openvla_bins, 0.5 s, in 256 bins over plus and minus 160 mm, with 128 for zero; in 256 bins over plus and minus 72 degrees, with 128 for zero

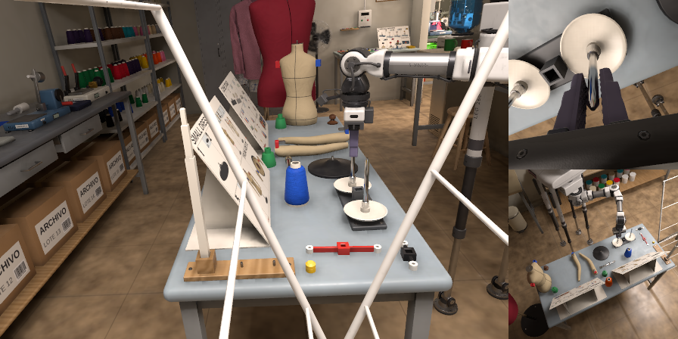R 261 -50 949, 8 92 38, 28 -39 88, 15. Base. Camera 467, -8 -92 -38

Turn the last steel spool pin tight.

128 128 128 120 30 87 36 128 128 128
